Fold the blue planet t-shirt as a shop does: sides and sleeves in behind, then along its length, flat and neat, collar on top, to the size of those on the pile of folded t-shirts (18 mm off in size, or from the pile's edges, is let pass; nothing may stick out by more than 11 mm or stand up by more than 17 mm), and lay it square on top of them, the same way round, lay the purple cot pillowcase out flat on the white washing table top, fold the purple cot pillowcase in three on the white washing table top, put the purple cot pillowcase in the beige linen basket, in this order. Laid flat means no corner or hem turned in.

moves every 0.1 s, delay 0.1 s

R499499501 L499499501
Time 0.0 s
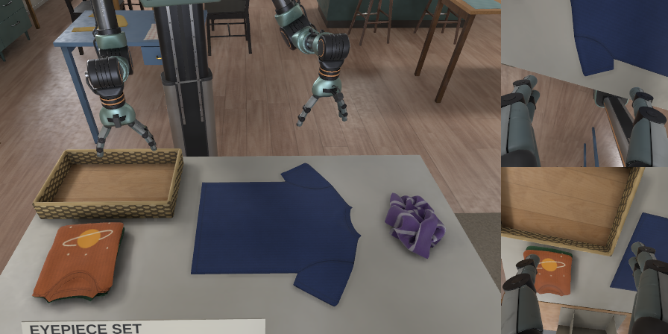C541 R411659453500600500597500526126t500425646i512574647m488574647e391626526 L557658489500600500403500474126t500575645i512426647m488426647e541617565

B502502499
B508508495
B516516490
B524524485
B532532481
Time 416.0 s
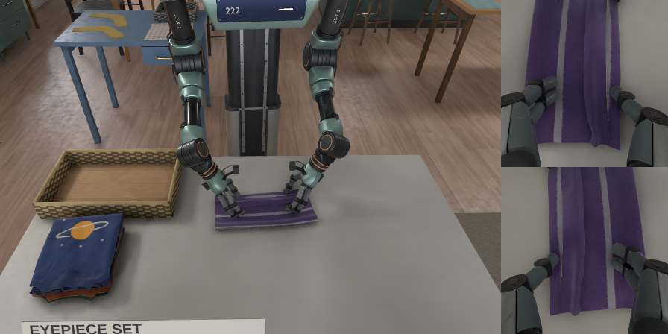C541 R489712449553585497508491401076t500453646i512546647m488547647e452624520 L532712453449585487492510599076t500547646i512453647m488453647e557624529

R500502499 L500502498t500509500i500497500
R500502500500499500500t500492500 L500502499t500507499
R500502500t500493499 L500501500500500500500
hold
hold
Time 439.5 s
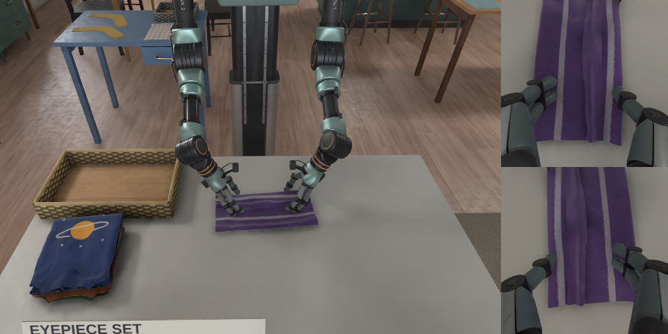C541 R489708447553585497506493400079t500451645i512547647m488547647e452620519 L531708450448585491494507600079t500549646i512453647m488453647e562622526

R500504501 L501504500
R500503500 L501504501
R500503500 L500503501
hold
hold
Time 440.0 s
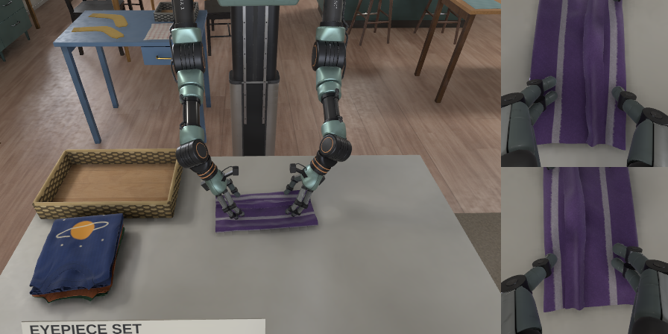C541 R489710446553585497506492400079t500451645i512547647m488547647e452619516 L532710449448585491494507600079t500549646i512453647m488453647e562621524

hold
hold
hold
R500498502
hold
hold
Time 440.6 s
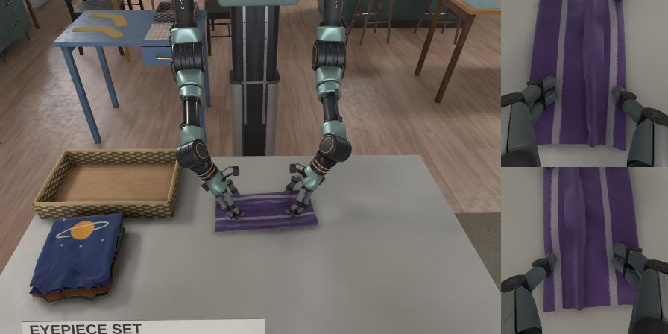C541 R489710446553585497506492400079t500451645i512547647m488547647e452619516 L531710449448585491494507600079t500549646i512453647m488453647e562621524

R500499502 L500498502
hold
L500499501
R500502501 L500502501
R500504501 L500504501
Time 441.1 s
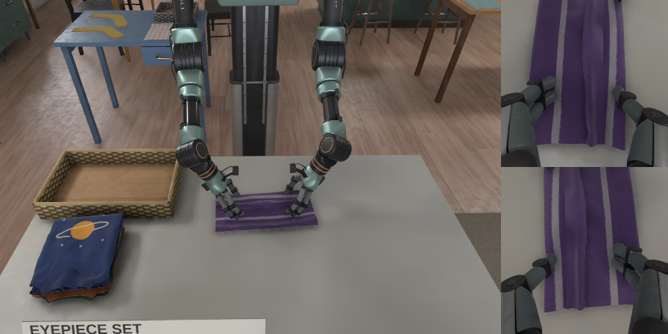C541 R489710447553585497506492400079t500451645i512547647m488547647e452619517 L531710449448585491494507600079t500549646i512453647m488453647e562621524

hold
R500500501
hold
hold
R500499501 L500500501
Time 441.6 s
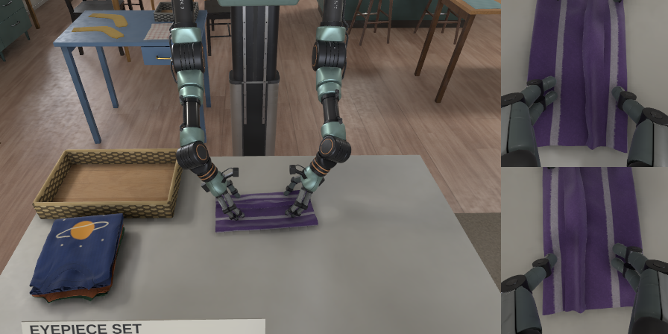C541 R489712447553585497506492400079t500451645i512547647m488547647e452619515 L531712449448585491494507600079t500549646i512453647m488453647e562620523

R500500501 L500501501
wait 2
R500500501 L500500501
hold
R500501501m500501500 L500501501
hold
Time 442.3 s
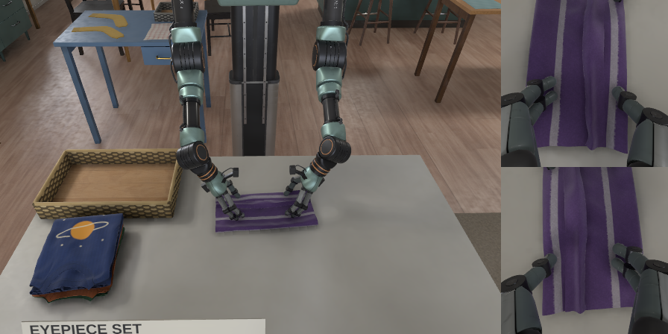C541 R489712447553585497506493400079t500451645i512547647m488547647e452618515 L531712449448585491494507600079t500549646i512453647m488453647e562620523

hold
Lt500500499
R500502501 L500502501
hold
hold
R499502504 L500501504
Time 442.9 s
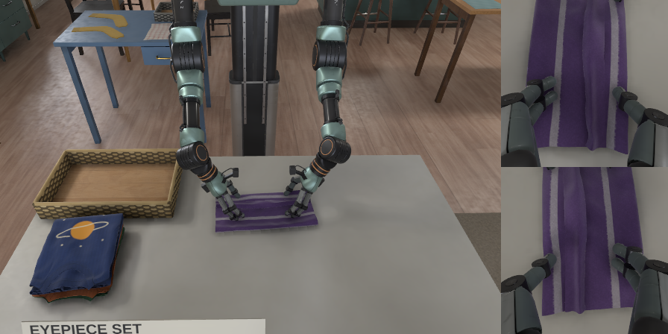C541 R489712446553585497506493400080t500451645i512547647m488547647e452618514 L531712449448585491494507600079t500549645i512453647m488453646e562620522

R499502507 L500501506t500499501
R499502510t500501501 L500501509
R499502512 L499501511t500501501
R499502514t500497501 L499501513
R499502515t500495500 L498501513t500504500
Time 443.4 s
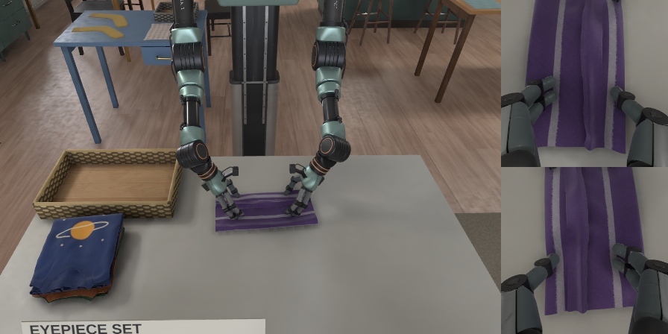C541 R489712448553585497506493400076t500455646i512547647m488549647e452620518 L531712451448585491494507600076t500546645i512453647m488452646e562621525

R499502516t500494500 L499501513499501500500
R499502516499501501500t500494500m500499500 L499502514t500504500
R499502515t500494500 L499502514500501500500t500504500
R499502515500501500500 L499502514
R499502515 L498501514t500505500
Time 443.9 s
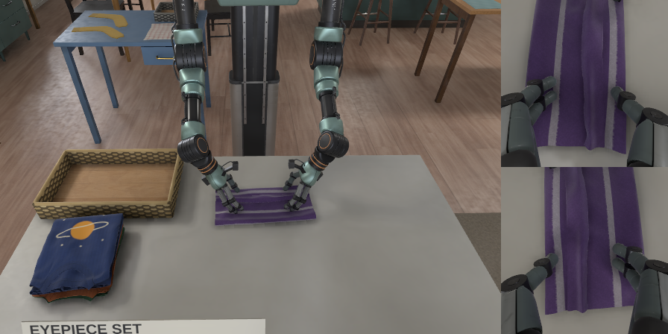C541 R489712454552585496505492400078t500453646i512547647m488548647e452623526 L531712457448585491495507600077t500547645i512453647m488452647e562623532

R499502515t500495500 L498501514500501500500
R499502515 L498501514
R499502515 L499501513m500501500
R500502514499501500500t500497499 L499501512
R500502513m500499500 L499501511499501500500
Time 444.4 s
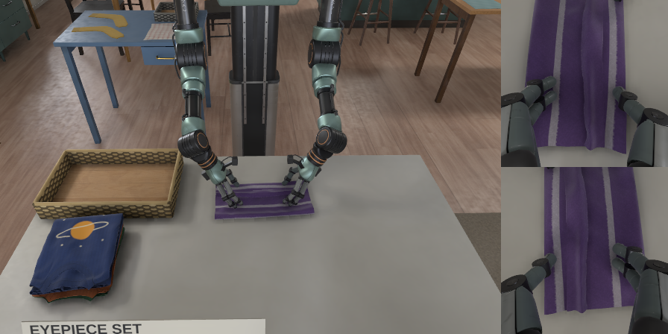C541 R488712460553585496504493400080t500451646i512547647m488548647e452625533 L531712462448585492496507600080t500550645i512453647m488452646e561625538

R500502511 L498501510t500502501
R500502509 L498502508
R500501507t500498500 L499502506
L499502504500500500500
Rm500498500
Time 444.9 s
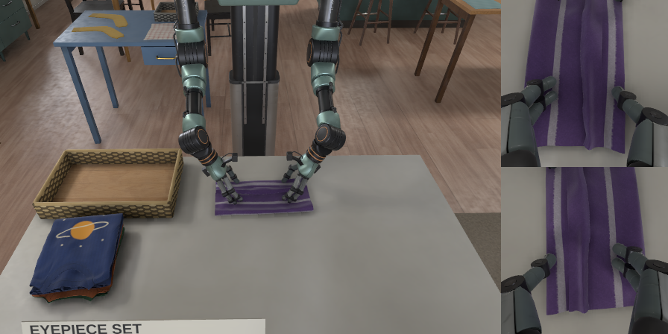C541 R488712464553585495503492400081t500450645i512547647m488548646e452626538 L530712465448585492497508600078t500548646i512453647m488452646e561626541

Rt500499501 Lt500504500
L499502504t500504499
R500502506 L499502506
R499502509 L499502509
R499502512500501500500t500499500m500500501 L499501511
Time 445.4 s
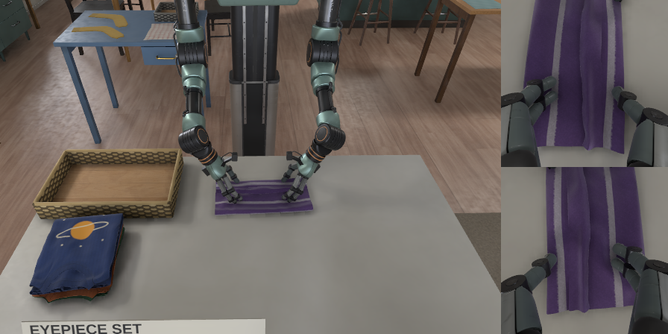C541 R488712465553585495503492400079t500452646i512547647m488547646e452626538 L530712466448585492497507600079t500549645i512453647m488452646e561626542

R499502514m500501500 L499501513500501500500t500503500
R499502515 L498501513
R499502516 L498501514
R499502516t500497500m500499500 L498501515t500501500
R499501517500501500500 L499501515499501500500
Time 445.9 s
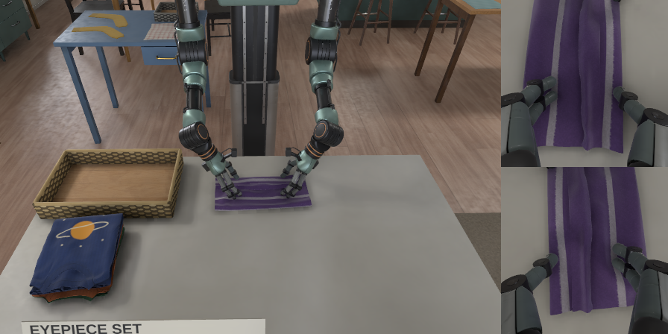C541 R487712471553585495502493400078t500453646i512547647m488548647e452627544 L530712472448585493497507600081t500550645i512453647m488452646e560626547

R500502518t500496500 L499501516
R500501519499501500500 L499501517500501500500t500501500
R499501519 L498501517
R499502519m500498500 L498501517500501500500t500501500
R499502519500501500500m500499500 L498501518
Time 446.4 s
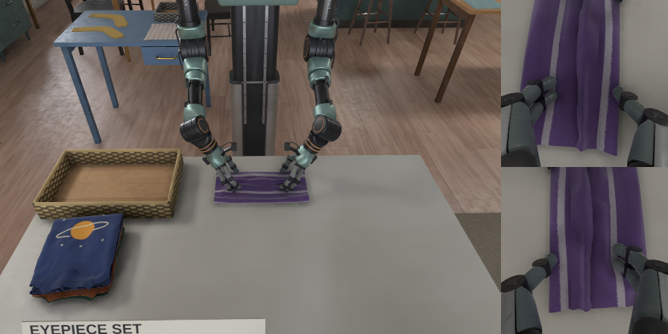C541 R487712478553585494501492400080t500451646i512547647m488548647e452627552 L529712479448585493499507600080t500550645i512453647m488452646e559627553

R499502520 L499501518t500500501
R499501520 L499501518499501500500
R499501520499501500500 L499501518
R499501518 L498501517500501500500t500502500
R499501518 L498502517500501499500
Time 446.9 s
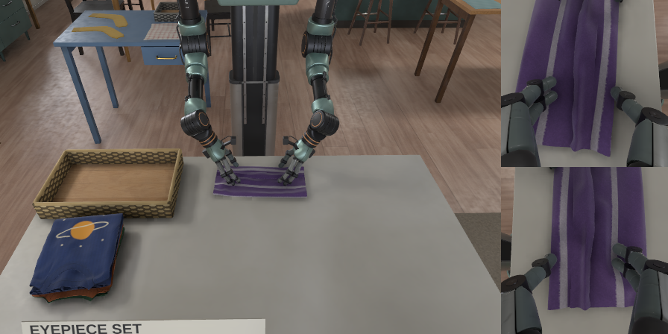C541 R486712487552585493499492400080t500451646i512547647m488548647e451626561 L529712487447585493500508600077t500547646i512453647m488452646e559627561

R499501517 L498502516t500503500
R499501517500501500500 L499501516500501500500t500504500
R500501516 L499501516
R500501517t500498500 L499501515499501500500t500504500
R500501515 L498501514499501500500
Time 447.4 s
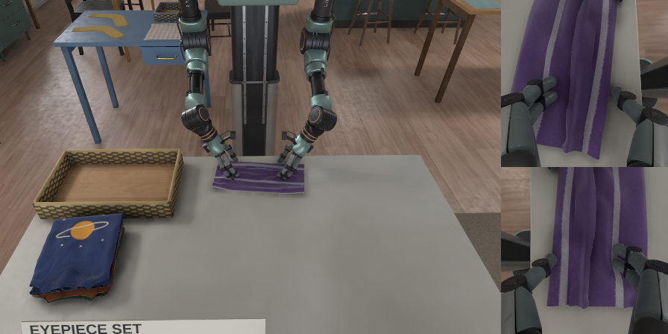C541 R486712494552585493498493400080t500451646i512547647m488548647e451625568 L528712493448585495501507600079t500548646i512453647m488452646e558626567

R499501513 L499501513
R500501511 L499501511t500503499
R500501510t500499500 L499501509
R500501507 L499501507
Lt500502500
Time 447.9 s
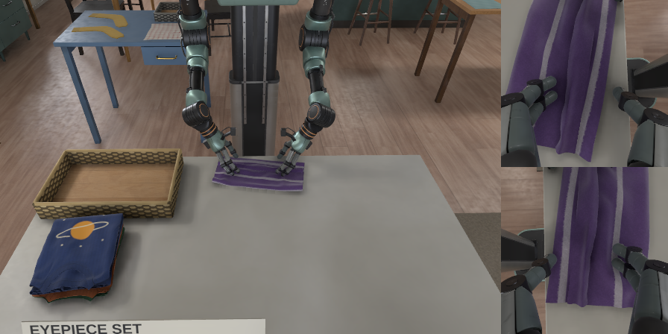C541 R485712499552585493498493400080t500451646i512547647m488548647e451624573 L528712498448585495502507600080t500550645i512453647m488452646e557625571

L500501502
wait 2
R500499502 L500499502t500500501
R500497502 L500496502
R500494501 L499494501
R500492501t500501500 L499493500t500499500
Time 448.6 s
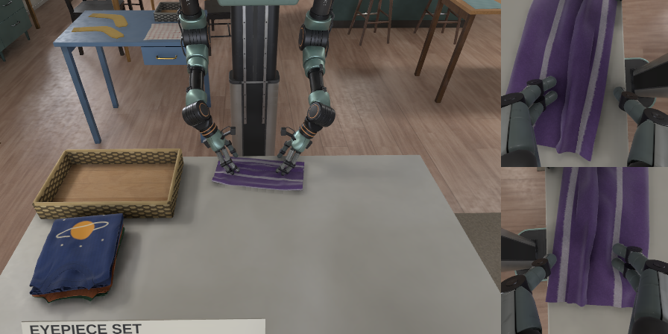C541 R485712500552585493498493400080t500450646i512547647m488548647e451624574 L528712499448585495502507600081t500551646i512453647m488452646e557625572

R501492501500501500500 L500493500t500498500
R501494500 L500493500
R500495500500501500500 L500494500500501500500
R500497500500502500500 L500497498500502500500
R502498498500504500500 L502498491500504500500
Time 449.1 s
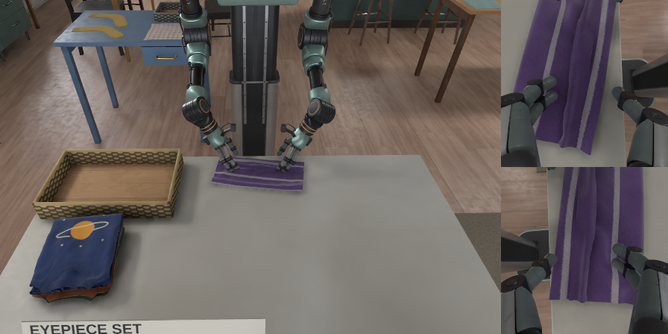C541 R486708500552585492497493400080t500451646i512547647m488548647e452623575 L528708499448585495502508600079t500549646i512453647m488452646e557625574

R504499495500505500500 L503499485500506500500
R504499493500506500500 L504499482500506500500
R504499493499506500500 L503499483500506500500
R503499496499505500500 L502499488500505500500
R501500499500503500500 L501500495
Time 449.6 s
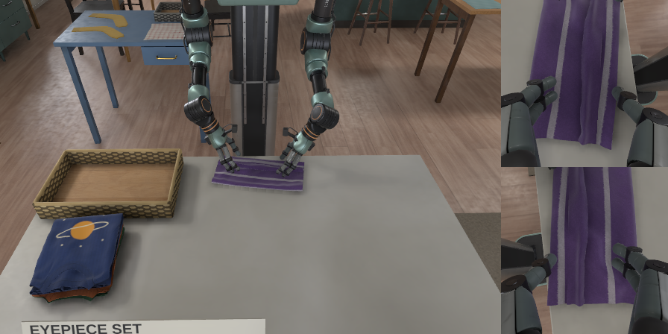C541 R487708497551585487488492401080t500451646i512547647m488548647e454623576 L529708492447585499511508599079t500549646i512453647m488453646e558626565

R500501501 L500501500500501500500
R500503501 L500502501
R500504501 L500504501
R500504500 L500504500
R500503501 L500504500
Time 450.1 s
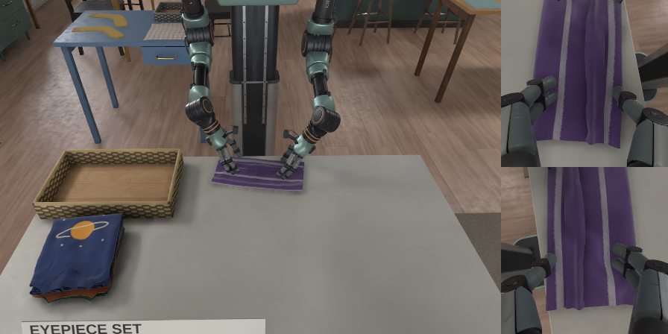C541 R487709497551585486486492401080t500451646i512547647m488548647e454623575 L529709490447585501514507599079t500549646i512453647m488453646e559627562

R500503501 L500503501
hold
hold
hold
R500500500 L500501500
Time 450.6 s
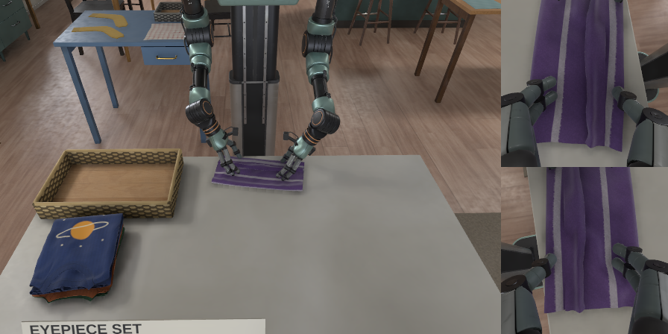C541 R487711497551585486486492401080t500451646i512547647m488548647e454623575 L529710490447585501514507599079t500549646i512453647m488453646e559627562

R500502500 L500502500
R500503500 L500503500
R500503501 L500503501
R500503501 L500503501
R500502501 L500502501
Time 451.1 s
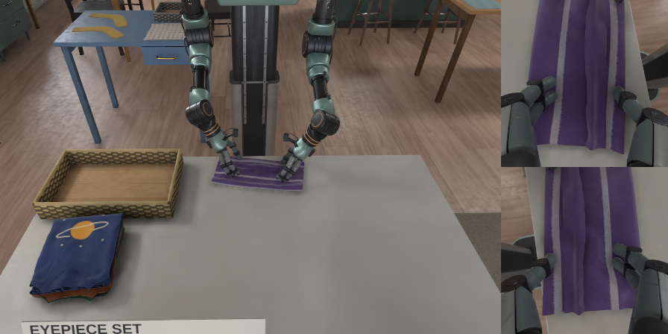C541 R487712497551585486486493401080t500451646i512547647m488548647e454623574 L529712490447585501514507599079t500549646i512453647m488453646e559627561

hold
hold
R500502502 L500502503
R500502504t500501500 L500502505
R500502506500499501500 L501502508500499500500
R500501507500498501500 L501502509t500502500
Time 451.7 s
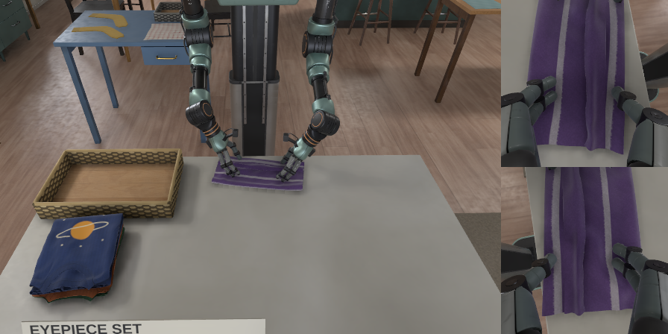C541 R487712497551585486486493401079t500451645i512547647m488548647e454623574 L529712491447585501514507599078t500547646i512453647m488452646e559627561

R499501508500498500500 L500501511500498500500
R499501509500498500500t500498500 L500501512
R500501509500498500500 L500501513499498500500t500504500
R500501509500497500500t500497500 L501501512500498500500
R501501509500497500500 L501502513500498499500
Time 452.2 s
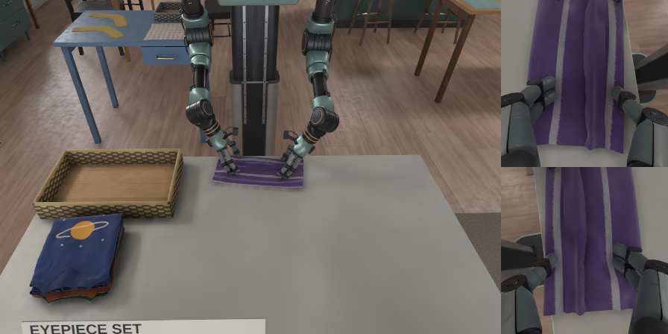C541 R487712499551585488488493401078t500453645i512547647m488548646e454623576 L529712495447585500511507599078t500547646i512453647m488452646e559626566

R500501509 L501501512500498499500
R500501510500498500500 L500501514500497500500
R500501510500497500500t500497500 L500501514t500503500
R501501510500497500500m500498500 L500501514500498500500
R501501510500498501500 L501501513500498500500m500502501
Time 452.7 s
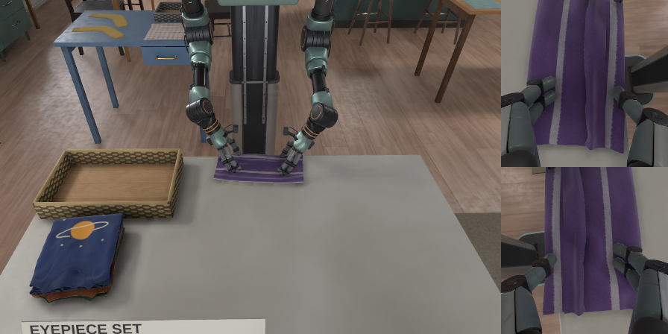C541 R487712503552585490493492401080t500451645i512547647m488549646e454622578 L530712500447585498507507600079t500549646i512453647m488452646e559625572

R501501510500498500500t500501500 L501501513500497500500
R500501509501497500500m500496501 L501501513t500500499
R500500508501497500500 L500501514500498500500t500499500
R500500509 L500501513500498500500t500498500i500501500m500501500
R501501509501498500500 L500501512501497500500t500495500i500504500m500503500
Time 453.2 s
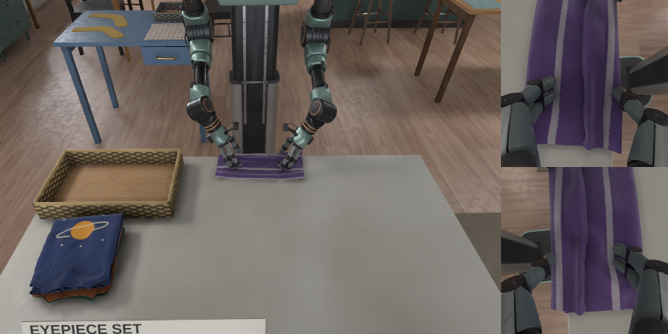C541 R488712507552585492497492400081t500451645i512547647m488549647e454621580 L530712506447585495503508600081t500550645i512453647m488450647e559624578

R501501509501498500500m500496500 L500501512t500491500i500506500m500506500
R501501508501498500500 L500501511501498500500t500500501i500499500m500503500
R500501508501498500500m500495500 L500501510500498500500t500503500
R500501507501498500500 L500501510501498500500m500502500
R500501507501498500500 L500501510501498500500m500503500
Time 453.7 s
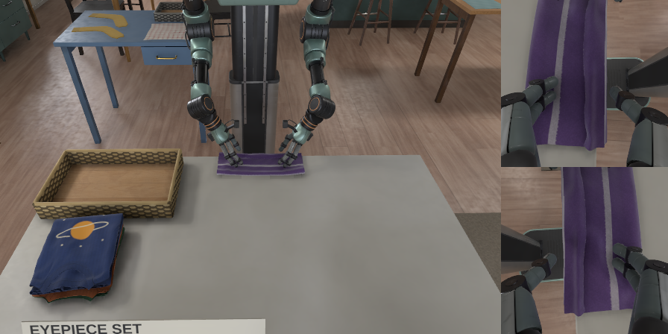C541 R488712511552585493500492400080t500451645i512547647m488548647e454620582 L530712511448585493500508600077t500547646i512454647m488451647e559622583

R500501506501498500500 L500501508m500504500
R500501505 L500501507501499500500
R500501504 L500500505m500504500
Lm500504500
Lm500504500
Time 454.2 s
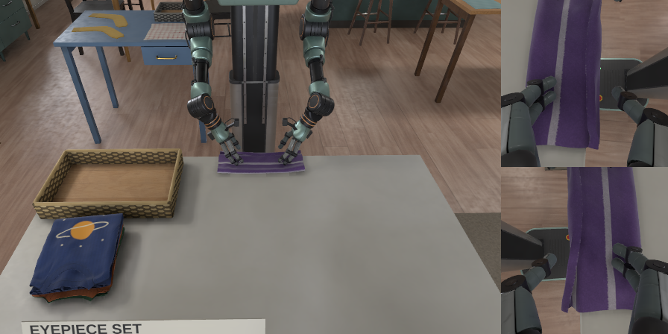C541 R488712513553585494502492400080t500451645i512547647m488547647e454620583 L530712514448585492497508600079t500549645i512453647m488451646e559621586

hold
Lm500504501
hold
hold
L500501501
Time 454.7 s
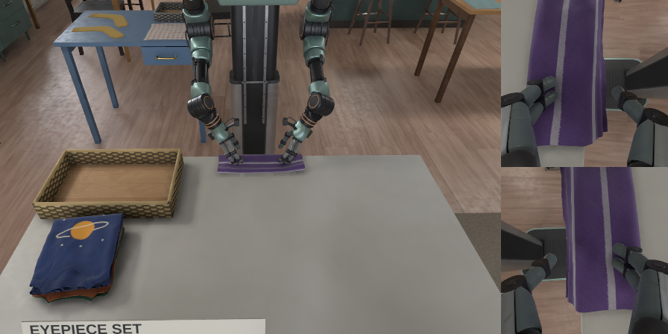C541 R488712513553585494502492400080t500451645i512547647m488547647e454620583 L531712514448585492497508600079t500549645i512453647m488453646e559621586

hold
R500501501
hold
hold
hold
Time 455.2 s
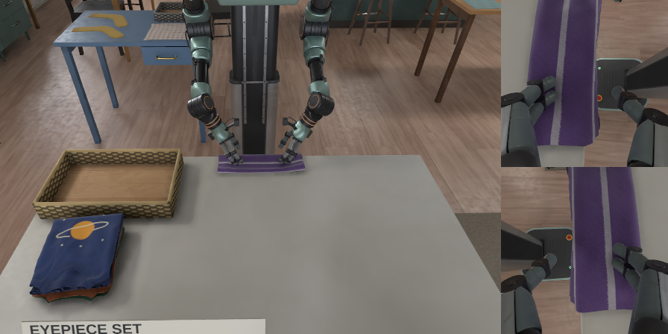C541 R488712513553585494502492400080t500451645i512547647m488547647e454620583 L531712514448585492497508600079t500549645i512453647m488453647e559621586

hold
Rm500497500 Lm500503500
hold
Rm500497501
hold
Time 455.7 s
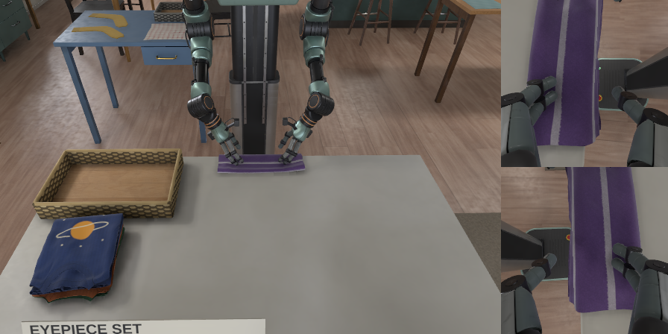C541 R488712513553585494502492400080t500451645i512547647m488547646e454620583 L531712514448585492497508600079t500549645i512453647m488453647e559621586

hold
hold
hold
hold
R500501499502499500500m500498500 L500500499502500500500
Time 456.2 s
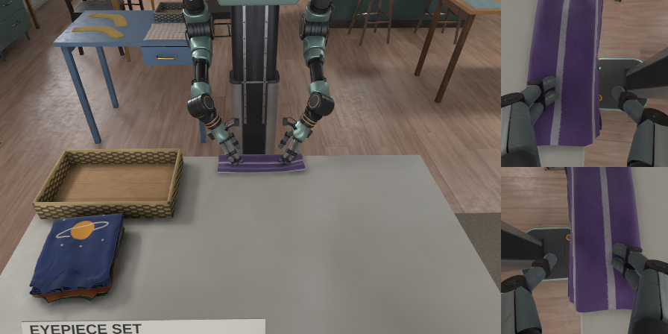C541 R488712513553585494502492400080t500451645i512547647m488547647e454620583 L531712514448585492497508600079t500549645i512453647m488453646e559621586

R500500497503499500500 L500500497503500500500
R500500496504500500500 L500500495503500500500m500502501
R501500495504500501500 L500499494504500500500
R500500493504500501500 L500499493504500500500
R500499492505500500500m500502500 L500500491504500500500m500498500
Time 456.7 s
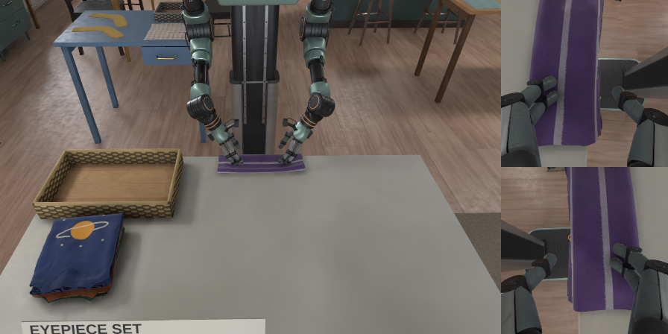C541 R488712511552585497503495400078t500451645i512547647m488544647e454621581 L531712513448585495497505600077t500549645i512453647m488456647e559622584

R500499491505500500500m500503500 L500499490505500500500m500496500
R500499490505500500500m500505500 L500499490505500500500m500495500
R500499490505500500500 L500499490505500501500m500494500
R500499490505500500500m500506500 L500499490506500501500m500494500
R500499490506500501500 L500499489506500500500m500494500
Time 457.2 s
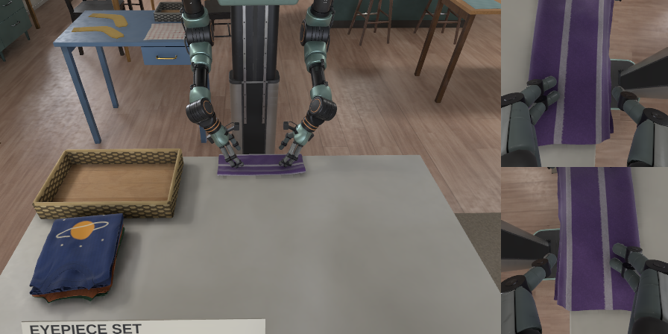C541 R488711507552585504503502400079t500451645i512547647m488545646e454623575 L531711509448585501497498600077t500549645i512453647m488456647e559624578

R500499490506500501500m500506500 L500499489505500500500m500494500
R500499490505500500500 L500499489505500500500m500494500
R500499490505500500500 L500498489506500500500
R500499489505500500500m500505501 L500498489506500500500m500494500
R500499489505500500500 L500499489505500500500
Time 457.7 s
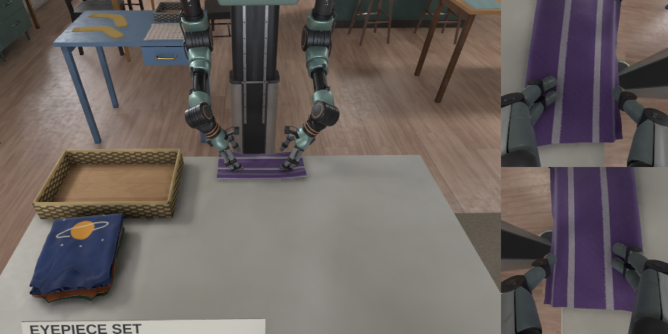C541 R488710503552585510503511401079t500451645i512547647m488547646e454625568 L531710504448585508497489599079t500549645i512453647m488453646e560625570

R500499490 L500500490
R500500491 L500500491
R500501493 L500500492m500496501
R500501493m500504500 L500501492
R500501492 L500501492
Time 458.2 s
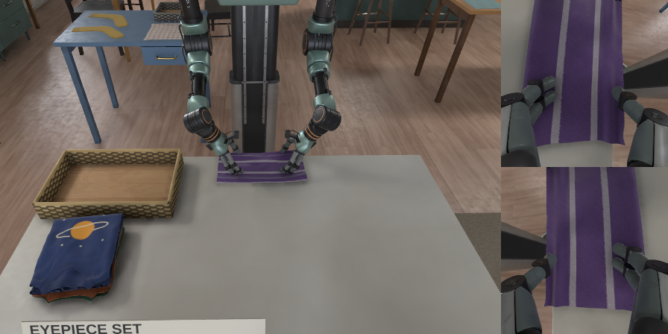C541 R488709498552584514503514401080t500451645i512547647m488548647e454626562 L531709499448584511497485599080t500549645i512453647m488451646e560626564

R500501492 L500501492
R500501493 L500501493m500496500
R500501494 L500501494
R500501495m500504499 L500501495
R500501495 L500501495
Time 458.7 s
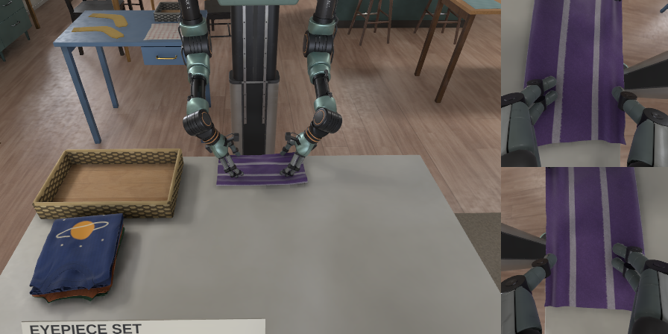C541 R488709495552584514503514401080t500451645i512547647m488548647e453626558 L531709496448584511498485599079t500549645i512453647m488453647e560627561

hold
L500501498
hold
hold
R500501498 L500501498m500495499
R500501496m500503501 L500501495
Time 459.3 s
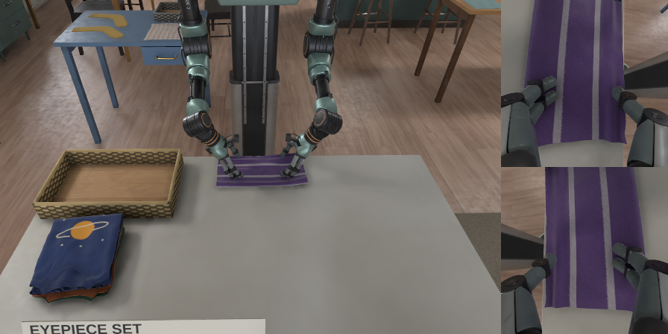C541 R488709493552584514503514401080t500451645i512547647m488548646e453627557 L531709495448584511498485599079t500549645i512453647m488453647e560627560

R500500493 L500501493
R500500492m500503501 L500501492
R500501492 L500500491
R500501492 L500500490
R500501491m500503500 L500501490m500496501
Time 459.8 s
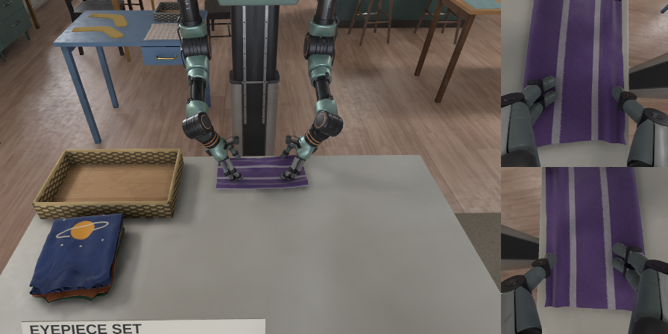C541 R488709490552584514503514401080t500451645i512547647m488548647e453627554 L531709492448584511497485599079t500549645i512453647m488452646e560627557

R500501491 L500501490m500497501
R500501490 L500501490m500497501
R500501490 L500501490
R500501490 L500501490
R500501490m500504500 L500501490
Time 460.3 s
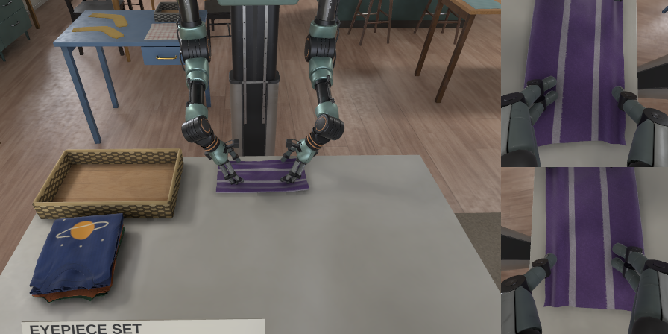C541 R489709486552584514503514401079t500451645i512547647m488547647e453627549 L531709487448584511497485599079t500549645i512453647m488453647e561627552

R500501491 L500501490
R500501492 L500501490
R499501492m500505500 L500501492m500495500
R499501492 L500501493
R499501493 L500501494
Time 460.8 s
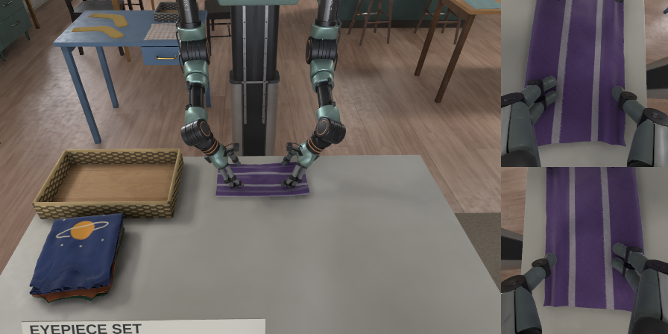C541 R489709481552584514503514401079t500451645i512547647m488547647e453627545 L531709482448584511497485599078t500549645i512453647m488453647e561627547

R500501494 L500501494m500494500
Rm500505500
hold
Rm500505500
hold
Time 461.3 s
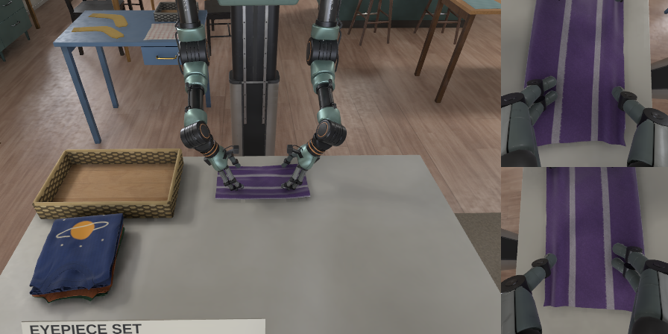C541 R489709479552584514503514401080t500451645i512547647m488548647e453626543 L531709479448584511497485599079t500549645i512453647m488452647e561626545

hold
R500498501 L500498501500500500500
R500494501500500500500 L500494501
R500490501498500500500 L500490501499500500500
R500487502m500499500 L499487501497500500500m500501500
R500485503497500500500m500497500 L499485503497500500500m500504500
